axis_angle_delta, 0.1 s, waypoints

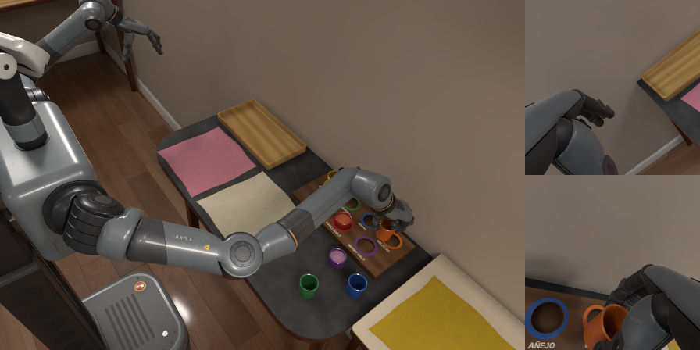R 750 -467 94, -1 2 -100, 89 -45 -1, 39, tips 17 18 124, 26 73 125, 6 74 125, -14 43 56. L 447 410 272, 0 0 -100, -100 0 0, 96, tips 17 13 122, 29 -106 123, 6 -107 125, -18 -107 121. Base. Camera 78 -755 965, 42 53 -74, 82 -58 4

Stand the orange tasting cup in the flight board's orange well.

right position: 1.7 -0.9 -0.5; rotation: -0.33 -0.27 -0.91 1.6; gripper: 2.4; thumb: 0.1 1.5 -0.2; index: -0.1 -0.8 -0.1; middle: 0.0 -0.8 -0.2; ring: 0.0 0.0 0.0
left position: -0.1 0.1 0.0; rotation: -0.85 0.50 -0.14 0.1
base: 0.0 0.0 0.0
